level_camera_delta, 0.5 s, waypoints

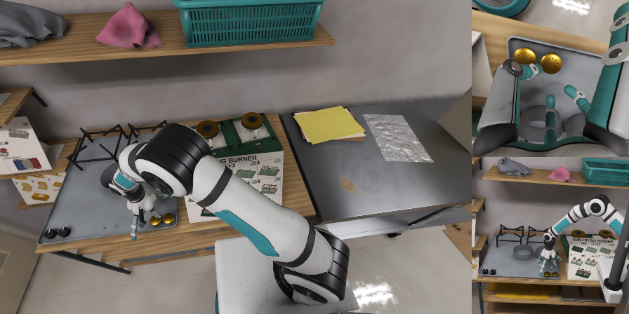R -356 818 316, 0 100 0, -83 0 56, 55, tips 0 -36 147, 112 -36 129, 21 28 146, -20 29 146, -113 -36 129. Base. Camera 896, 0 81 59, 100 0 0

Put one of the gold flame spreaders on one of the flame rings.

R504544484501500501501t500501499i500500499m500500500r500500500l501500501 B500500500
